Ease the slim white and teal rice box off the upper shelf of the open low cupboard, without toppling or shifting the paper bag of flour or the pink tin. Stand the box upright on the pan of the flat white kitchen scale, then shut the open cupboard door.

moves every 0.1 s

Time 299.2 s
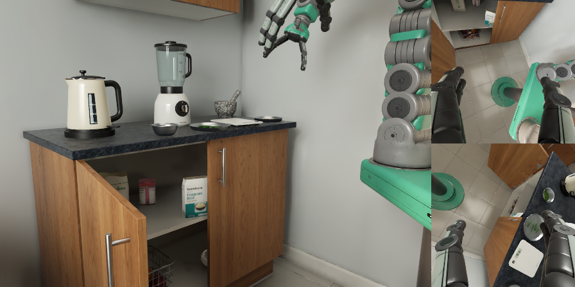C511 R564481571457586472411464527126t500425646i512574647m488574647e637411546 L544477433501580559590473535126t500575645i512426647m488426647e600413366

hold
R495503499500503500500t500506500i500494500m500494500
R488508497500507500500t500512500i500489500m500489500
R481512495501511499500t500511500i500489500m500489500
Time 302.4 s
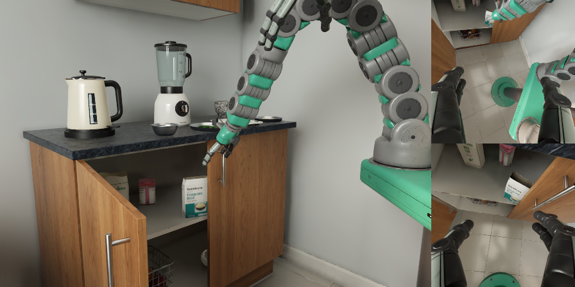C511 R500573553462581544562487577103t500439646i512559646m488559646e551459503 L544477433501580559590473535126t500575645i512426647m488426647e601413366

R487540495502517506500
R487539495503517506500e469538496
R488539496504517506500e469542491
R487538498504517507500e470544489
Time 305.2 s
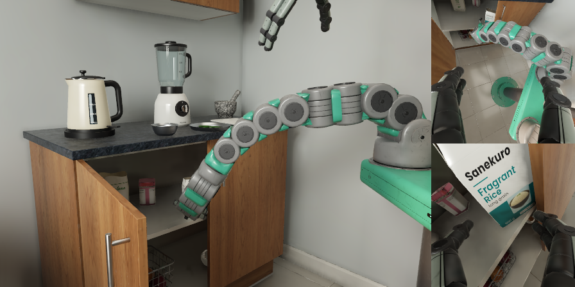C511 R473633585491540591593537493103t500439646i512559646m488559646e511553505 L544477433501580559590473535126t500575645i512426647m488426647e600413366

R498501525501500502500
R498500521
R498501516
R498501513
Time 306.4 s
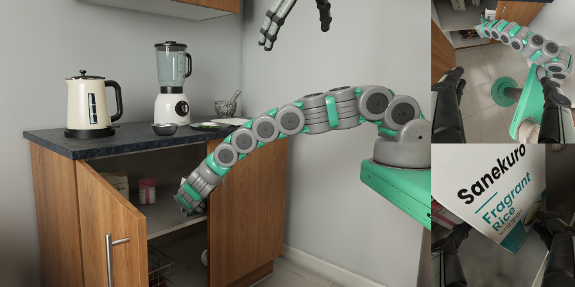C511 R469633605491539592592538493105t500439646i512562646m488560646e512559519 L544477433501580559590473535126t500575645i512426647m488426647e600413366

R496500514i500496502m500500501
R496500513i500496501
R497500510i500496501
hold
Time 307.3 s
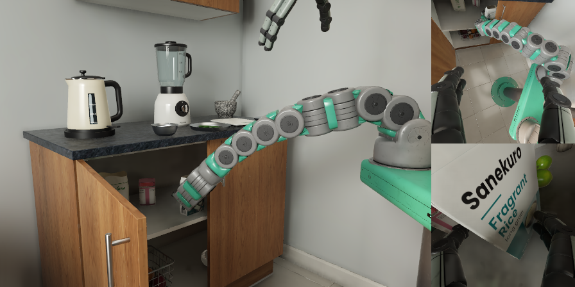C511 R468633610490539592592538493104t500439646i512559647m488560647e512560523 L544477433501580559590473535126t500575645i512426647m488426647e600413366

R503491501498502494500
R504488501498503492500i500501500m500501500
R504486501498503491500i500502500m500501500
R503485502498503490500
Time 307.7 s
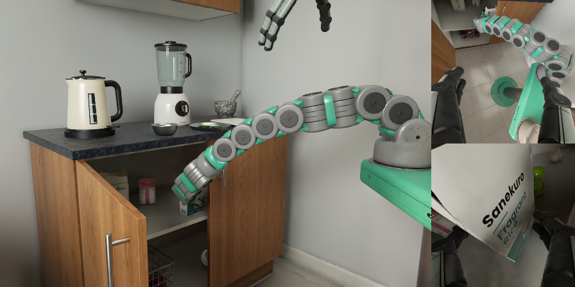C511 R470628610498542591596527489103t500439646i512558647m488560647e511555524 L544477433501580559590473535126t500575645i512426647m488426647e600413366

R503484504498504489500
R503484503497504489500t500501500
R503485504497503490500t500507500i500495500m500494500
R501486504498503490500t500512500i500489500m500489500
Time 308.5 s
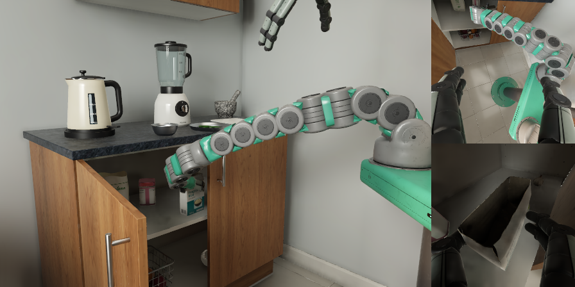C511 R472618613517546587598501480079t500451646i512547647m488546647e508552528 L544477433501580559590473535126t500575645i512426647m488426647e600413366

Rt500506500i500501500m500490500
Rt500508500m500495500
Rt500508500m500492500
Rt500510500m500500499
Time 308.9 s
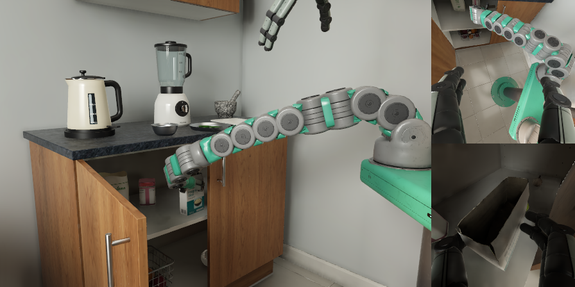C511 R472618613518545587598500480065t500459646i512546647m488537647e508553528 L544477433501580559590473535126t500575645i512426647m488426647e600413366

Rt500504500m500499500
Rt500512498i500489499m500488498
Rt500523493i500478497m500477495
Rt500531488i500471495m500470492
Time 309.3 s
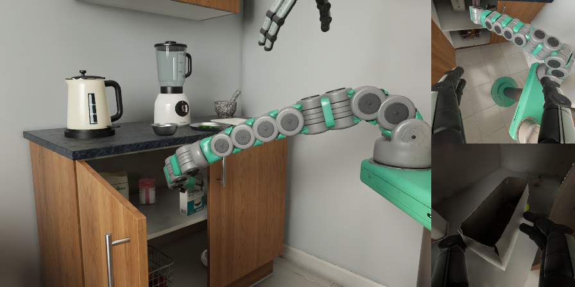C511 R472618613518545587598500480055t500467645i512542647m488536646e508553528 L544477433501580559590473535126t500575645i512426647m488426647e600413366

R500498500t500527490i500477496
R500496500t500531488i500473494m500467490
R500492501
R500488500m500467490
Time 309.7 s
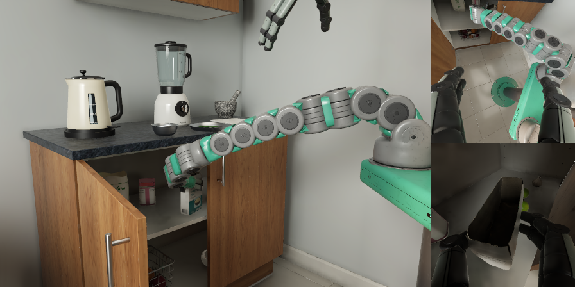C511 R472616613518545587598500480044t500472643i512535646m488531646e508551528 L544477433501580559590473535126t500575645i512426647m488426647e600413366

R500489500
R499493499
hold
hold
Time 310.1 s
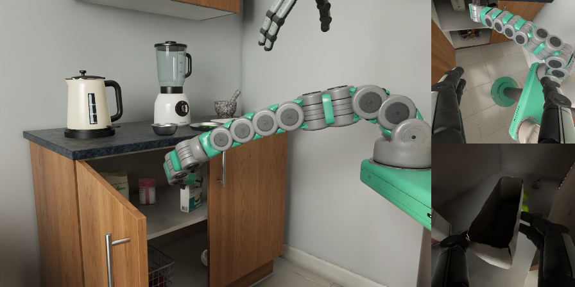C511 R472614613518545587598500480044t500472644i512535646m488531647e508548528 L544477433501580559590473535126t500575645i512426647m488426647e600413366

R500499498
R500498490
R499497479
R498495469
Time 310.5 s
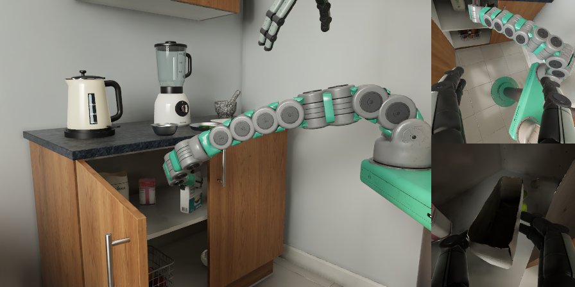C511 R472613608518545587598500480044t500472644i512535646m488531647e507546525 L544477433501580559590473535126t500575645i512426647m488426647e600413366

R499494463500501500500
R502493460
R503490458500502500500
R505487455
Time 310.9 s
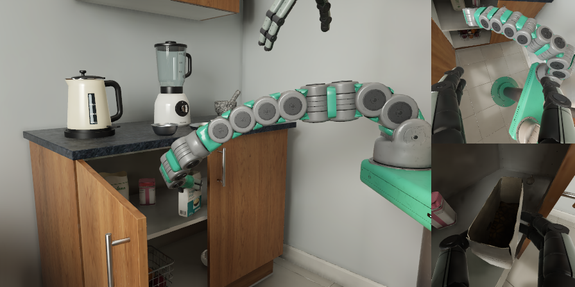C511 R472610592518545587598501480044t500472644i512535646m488531647e506538514 L544477433501581559590473535126t500575645i512426647m488426647e600413366

R510485455500503499500
R516479457500504499500
R522475459500505499500
R527470464500505500500
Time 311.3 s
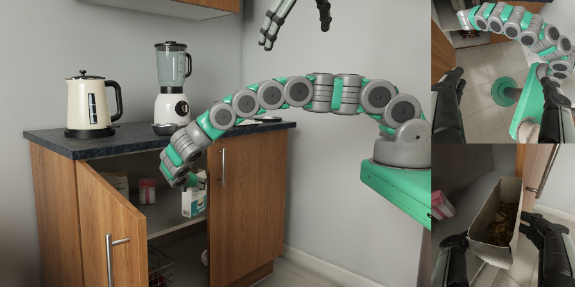C511 R480603573521545587597501476044t500472644i512535646m488531647e507525501 L544477433501581559590473535126t500575645i512426647m488426647e600413366

R530464472500506500500
R533461480500507499500
R533459486500507499500
R534458491499506499500
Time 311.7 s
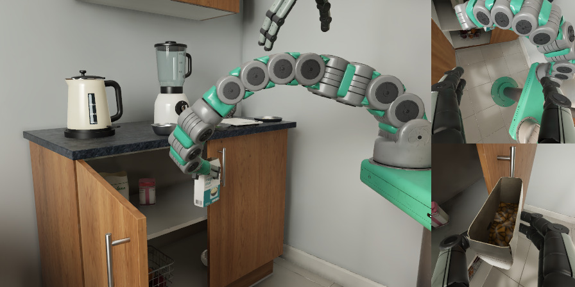C511 R494587564527545585595501469044t500472644i512534646m488531647e512505493 L544477433501580559590473535126t500575645i512426647m488426647e600413366

R533456495500506499500
R530454499500506499500
R529453503500506499500
R526453508500506499500e519460505
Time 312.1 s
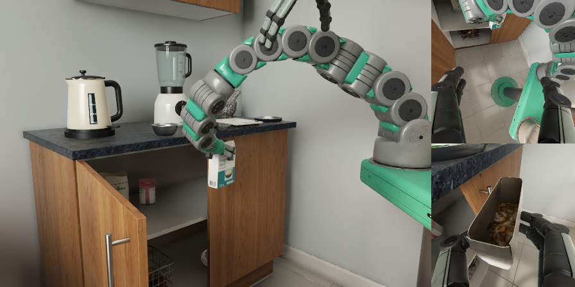C511 R507568564532546583593501463044t500472644i512534646m488531647e520485494 L544477433501580559590473535126t500575645i512426647m488426647e600413366

R525451510500505499500t500530489m500467488e520460506
R524452513501504499500e520461511
R522451514501504500500e521460513 L500500500
R521452517500504499500e522463514
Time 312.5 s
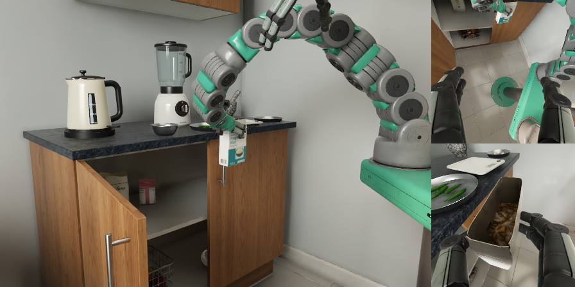C511 R518548569537546581591501458044t500472644i512534646m488531647e530467497 L544477433501580559590473535126t500575645i512426647m488426647e600413366

R520451519500504499500
R519453521
R518453523501502500500
R515455527501502499500
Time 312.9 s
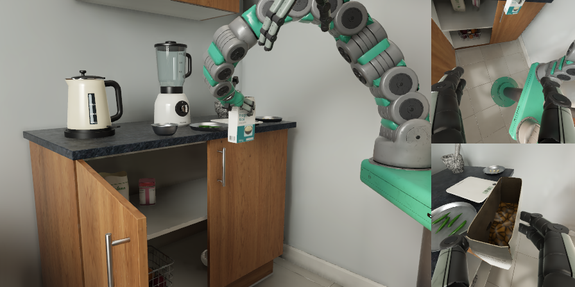C511 R526527578540546579589501455044t500472644i512534646m488531647e541452504 L544477433501580559590473535126t500575645i512426647m488426647e600413366

R512457531
R508461536
R504466541
R500472546
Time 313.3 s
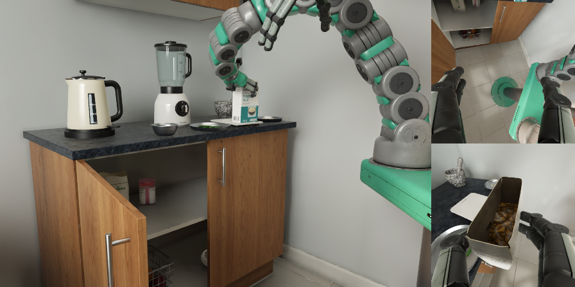C511 R530510594541546579589500454044t500472644i512534646m488531647e548443516 L544477433501580559590473535126t500575645i512426647m488426647e600413366

R496477549501499500500
R494482550501498500500
R493486551
R492490552501497500500
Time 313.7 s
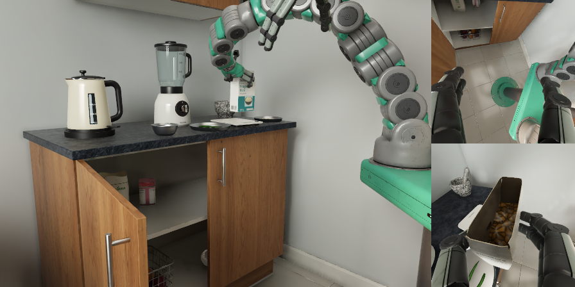C511 R528502615541546579589500454044t500472644i512534646m488531647e547443530 L544477433501580560590473535126t500575645i512426647m488426647e600413366

R491493552
R490496553501496501500
R490502553
R490507551501496500500
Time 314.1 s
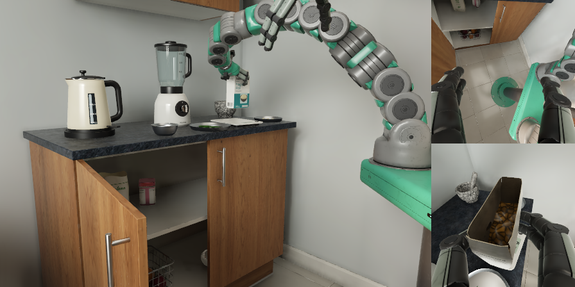C511 R524501639538546580590500457044t500471644i512534646m488531647e544450546 L544477433501580560590473535126t500575645i512426647m488426647e600413366

R491516546501496500500
R493523535
R493526523
R495525512
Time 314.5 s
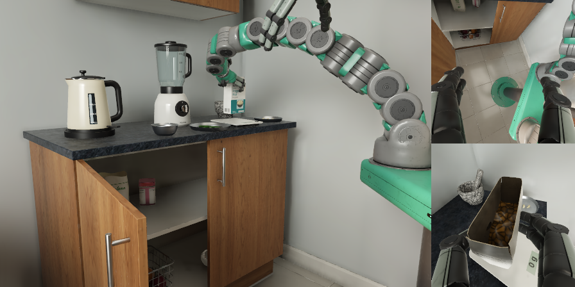C511 R521510654537546581591500459044t500471644i512534646m488530647e540461556 L544477433501580559590473535126t500575645i512426647m488426647e600413366

R498520504
R498511499
hold
hold
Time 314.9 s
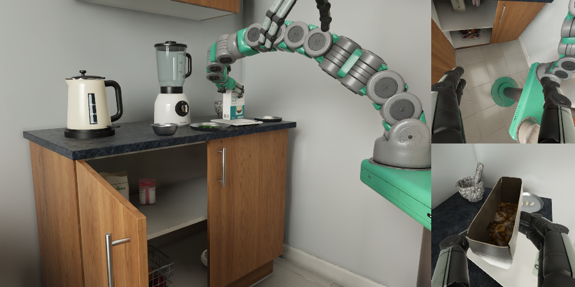C511 R520516655536546581592500460044t500471644i512534646m488530647e539464557 L544477433501580559590473535126t500575645i512426647m488426647e600413366

hold
hold
R500500500t500530489i500476493m500467487
R500502500
R500503500
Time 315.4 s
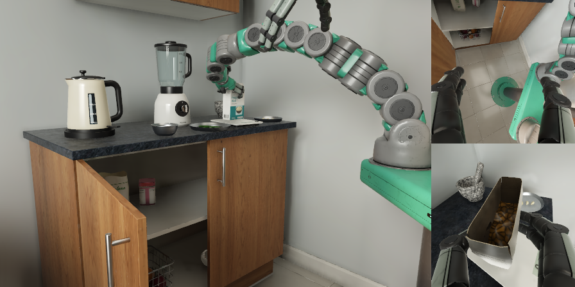C511 R520516656536546581592500460044t500471644i512534646m488530647e539464558 L544477433501580559590473535126t500575645i512426647m488426647e600413366

R500502499
R500502499
R499502500
R499503500
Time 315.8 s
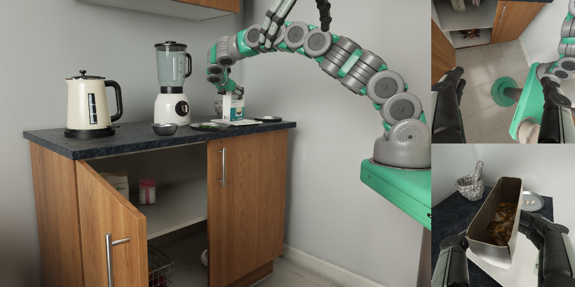C511 R520518655536546582592500460044t500471644i512534646m488530647e539465558 L544477433501580559590473535126t500575645i512426647m488426647e600413366

R500502500
R500504499
R500499500
hold
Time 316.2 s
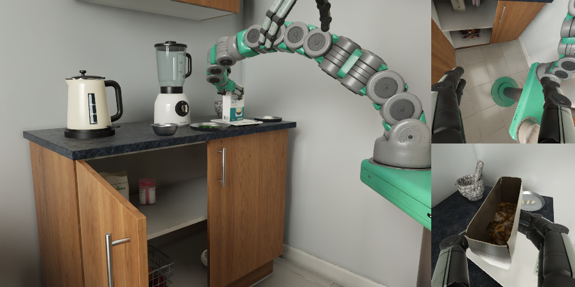C511 R520518655536545582592500460044t500471644i512534646m488530647e539465558 L544477433501580559590473535126t500575645i512426647m488426647e600413366

hold
hold
hold
hold
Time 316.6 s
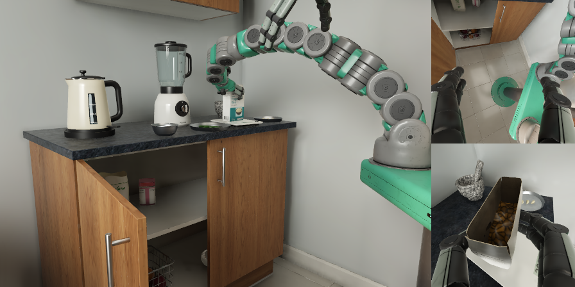C511 R520518656536546582592500460044t500471644i512534646m488530647e539465558 L544477433501580559590473535126t500575645i512426647m488426647e600413366

R500500500t500516496i500488498m500483495 L489506498499500500500t500494500i500506500m500506500
Rt500499500i500499500m500499500 L477512496498499501500t500489500i500511500m500511500
Ri500501500m500501500 L469518494497498501500t500488500i500512500m500512500
Rt500499500i500502500m500502500 L465521493496498502500t500490500i500511500m500511500
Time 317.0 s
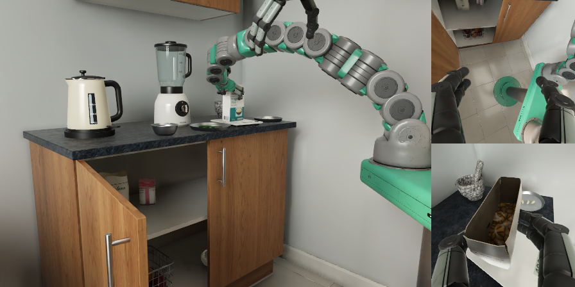C511 R520518656536546582592500460048t500468645i512535646m488531647e539465558 L535482431500582557590475537112t500565646i512436647m488436647e593414367

Rt500500499i500502500m500502500 L463522493496498502500t500493500i500511500m500511500
Rt500499500i500503500m500502500 L463522492496498502500t500495500i500511500m500511500
Rt500491500i500508500m500509500 L463523491496498502500t500495500i500511500m500511500
R500499498t500483501i500513500m500514500 L463522492496498503500t500494500i500511500m500511500
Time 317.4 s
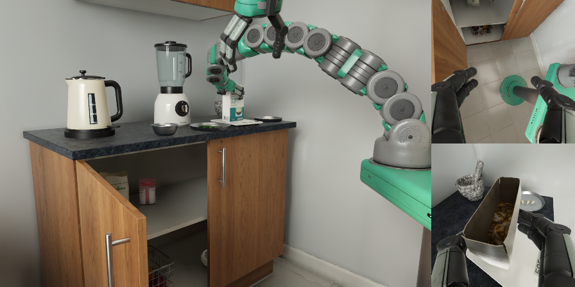C511 R520518656536546582592500460052t500466645i512537646m488533647e539465558 L521490428497585553589478540093t500558646i512448647m488448647e580418371

R496496493t500479500i500515500m500517500 L463524492t500492500i500511500m500511500
R491492488t500487500i500510500 L464523492497499502500t500492500i500511500m500511500
R487487484t500495500i500504500 L464523491496498503500t500491500i500512500m500512500
R486483481 L464524492496498503500t500491500i500512500m500512500
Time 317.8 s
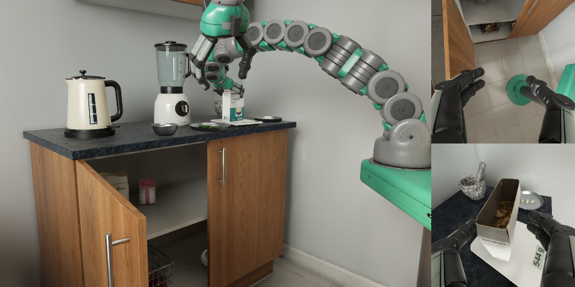C511 R517514651535546582592500460087t500447645i512551647m488551647e538464554 L503501424494587549589483542069t500548646i512462647m488462647e567424374

R484478478t500501500 L464525491497498503500t500491500i500512500m500512500
R484473477501500500500 L464526491497498503500t500491500i500513500m500513500
R485471478 L464524491497499503500t500489500i500513500m500513500
R487470481501500500500 L464526491497499503500t500488500i500513500m500513500
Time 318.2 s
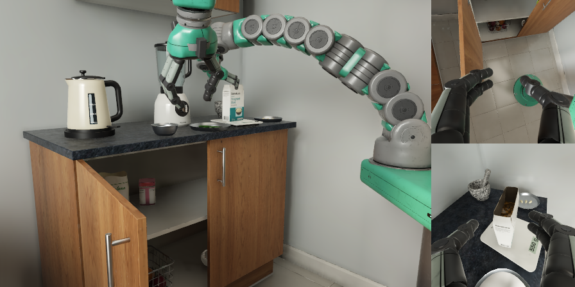C511 R510503641535545582592501461086t500448645i512551647m488551647e535459546 L487512419491589545589487544043t500537646i512477647m488477647e554432377

R490472485502500501500 L465526491497499503500t500487500i500513500m500513500
R491477487 L466526490497498503500t500487499i500506499m500506499
R495488493 L466528491497499504500t500486499i500505499m500505499
R499497498 L466528490498499504500t500487500
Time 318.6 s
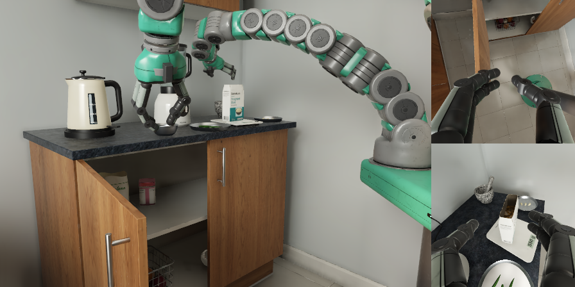C511 R507494636534544583592503461086t500448645i512551647m488551647e533456541 L474521416488590542588490546019t500523646i512487647m488487647e541442379

L467530490498499503500t500494498i500507498m500507498
R500500500 L469530491498499503500t500499500i500501500m500501500
L469531491498499504500t500498499
L470532491499499504500t500487495i500506497m500506497
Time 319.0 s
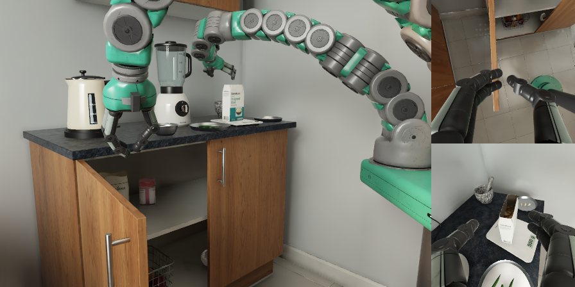C511 R507494636534544583592502461086t500448645i512551647m488551647e533456541 L460534411485590540589495546007t500515645i512491646m488491646e530454381

L472535492499500504500t500499501i500499501m500499501
L473533492499500504500t500499500i500501500m500501500
L478534493499500503500t500493497i500507498m500507498
L482532494500500503500t500501501i500498501m500498501
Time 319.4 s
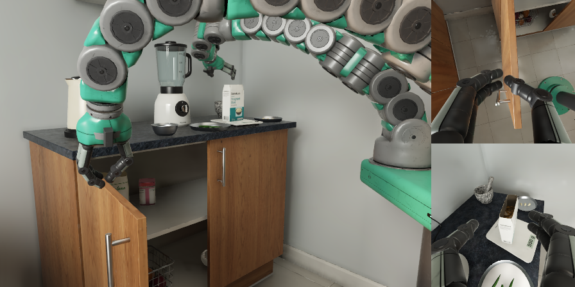C511 R507494636534544583592502461086t500448645i512551647m488551647e533456541 L448548407481590539589499546001t500510644i512492646m488492646e521469383

L486527496t500503502
R500500500500499500500 L491519498500499502500
L496511499i500497501m500497501
L500504500500500501500
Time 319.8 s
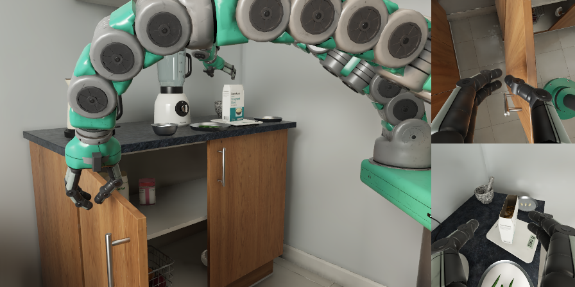C511 R507494636533544583592503462086t500448645i512551647m488551647e534455540 L442559405479590539589501546004t500511645i512490647m488490647e517476383

hold
hold
L499513500
L499525501501500500500e495520503
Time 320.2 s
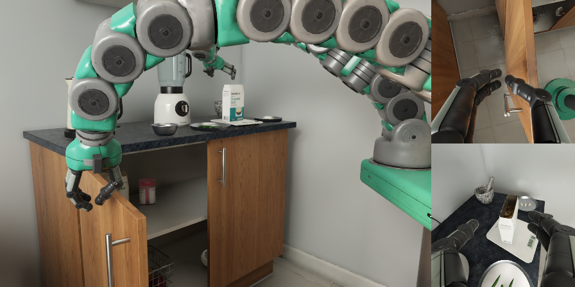C511 R507494636533544583592502462086t500448645i512551647m488551647e534455541 L442561406478590539589501546005t500512645i512490647m488490647e517477383

L501529503501500499500e496521502
L505524504501500499500e498513500
L511518507502501499500
L515511511
